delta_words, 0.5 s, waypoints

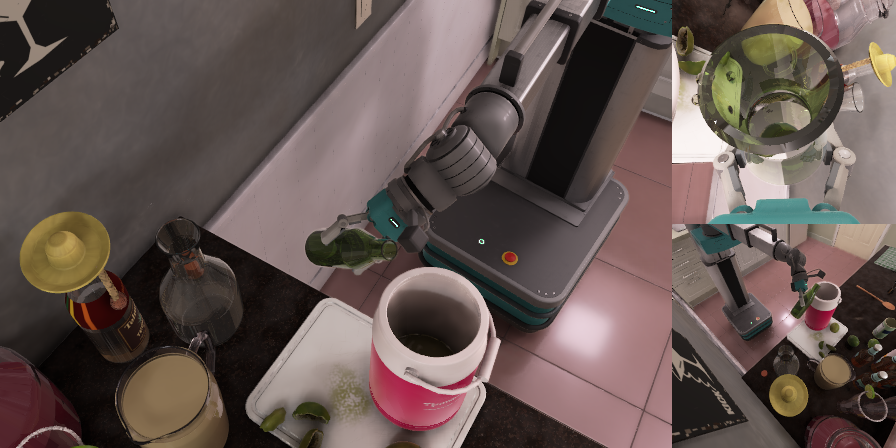R -1 711 456, -77 53 -36, -63 -72 28, 52. Camera 980, -1 82 58, 100 1 0

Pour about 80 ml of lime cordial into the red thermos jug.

R left 24 down 17 away 22 tipnear 14 cw 1 tipright 16 close 10
